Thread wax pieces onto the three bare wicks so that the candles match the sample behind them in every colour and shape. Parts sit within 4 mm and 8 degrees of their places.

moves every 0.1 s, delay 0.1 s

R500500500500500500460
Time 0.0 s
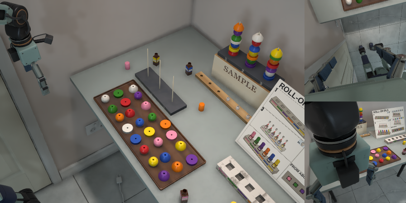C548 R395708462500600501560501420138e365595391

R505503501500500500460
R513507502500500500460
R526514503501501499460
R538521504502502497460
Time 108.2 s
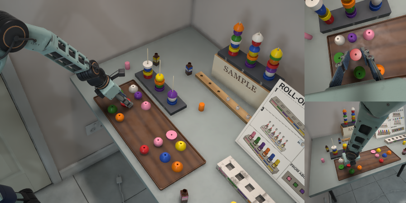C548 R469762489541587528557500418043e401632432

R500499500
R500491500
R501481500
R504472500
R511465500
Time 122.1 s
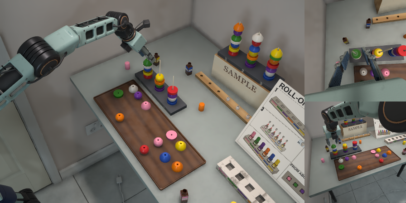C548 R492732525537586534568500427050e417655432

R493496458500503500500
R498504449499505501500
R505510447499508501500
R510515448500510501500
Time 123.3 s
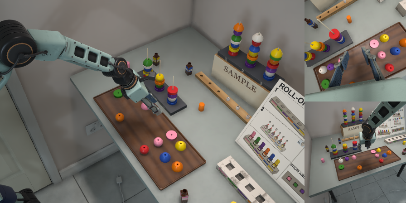C548 R501743461548586515530500405050e413627412

R510511447500511500500e505497488
R510510447500509500500e506498485
R510509449500507500500
R509507457
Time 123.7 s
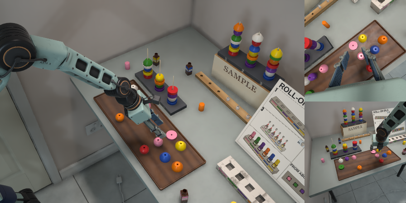C548 R505748437549587508515500401050e415625407

R508506464499502500500
R506505473
R505504480
R503502487
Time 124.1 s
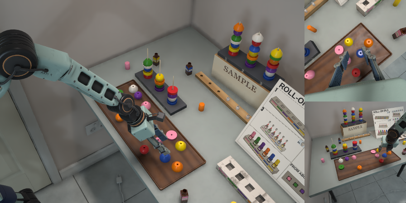C548 R509751423550586506512500401050e418626400

R501501492
hold
R500500499
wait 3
R502504499
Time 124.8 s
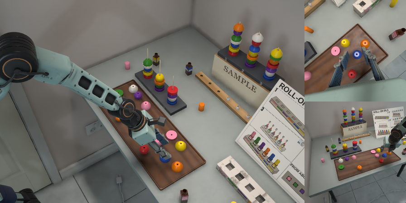C548 R509751420550587506512500401050e419626398

R503509499
R502515499
R501517500
R500516500
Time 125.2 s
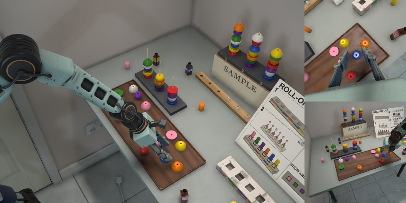C548 R510755419550587506512500401050e420628399

R500513500
R500509500
R500506500
hold
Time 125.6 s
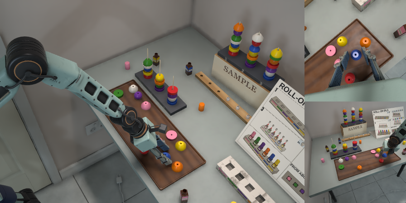C548 R510761419550587506512500401050e422632402

hold
R500500500500500500486
hold
hold
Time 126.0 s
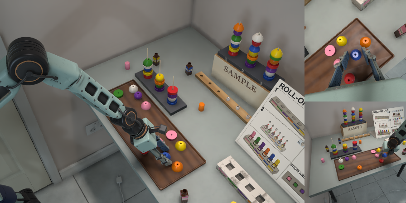C548 R510762419550587506512500401050e422633402

hold
R500499500
R500491500
R500482500
